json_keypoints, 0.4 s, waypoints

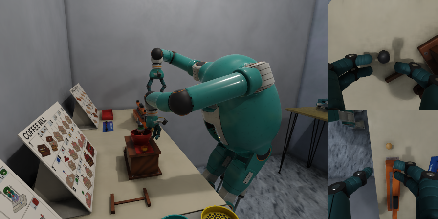R 343 -293 255, 1 0 -100, 100 1 1, 38, tips 0 -28 145, 12 27 146, -12 27 146. L 416 -67 34, -3 -4 -100, 66 75 -5, 34, tips 0 27 129, 12 -25 131, -12 -25 131. Base. Camera 632 866 442, -28 -93 -24, -96 28 2
{"right": {"points": [341.0, -292.7, 374.9, 313.9, -293.2, 254.5, 371.7, -292.9, 255.4], "thumb": [0.0, -28.1, 145.4], "index": [11.5, 26.6, 146.4], "middle": [-11.5, 27.0, 146.5]}, "left": {"points": [420.5, -61.6, 153.7, 434.3, -46.1, 32.5, 398.5, -87.0, 35.4], "thumb": [0.0, 26.5, 129.4], "index": [11.5, -25.0, 131.0], "middle": [-11.5, -24.9, 130.8]}, "base": [0.0, 0.0, 0.000]}

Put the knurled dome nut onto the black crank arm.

{"right": {"points": [341.2, -292.7, 374.6, 313.9, -293.2, 254.3, 371.8, -292.8, 255.1], "thumb": [0.0, -27.6, 145.3], "index": [11.5, 26.5, 146.3], "middle": [-11.5, 27.1, 146.4]}, "left": {"points": [420.2, -63.0, 119.2, 434.0, -47.4, -2.1, 398.3, -88.5, 0.8], "thumb": [0.0, 26.5, 129.5], "index": [11.5, -25.4, 130.9], "middle": [-11.5, -25.2, 130.7]}, "base": [-0.1, 0.1, 0.000]}
